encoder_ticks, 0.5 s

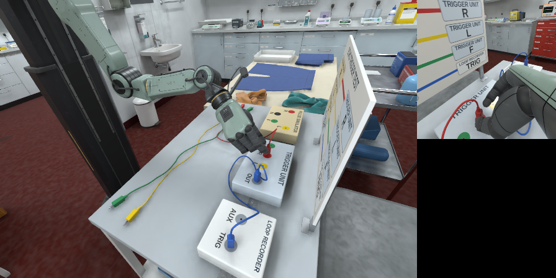R joints -5 20 82 -31 -57 92, 792 -11 79, 60 22 -76, 39 -92 4, 11, tips 20 34 149, 21 78 150, 8 51 85, -14 48 78. Torso joints 720. Base. Camera 883 -455 433, -42 69 -59, 88 47 -8
1991,2270,2987,1690,1399,3092,11,20,34,149,21,78,150,8,51,85,-14,48,78,720,0,0,2048

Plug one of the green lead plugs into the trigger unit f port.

2032,2223,3180,1743,1240,2831,11,20,34,149,21,78,150,8,52,89,-14,48,79,720,0,0,2048
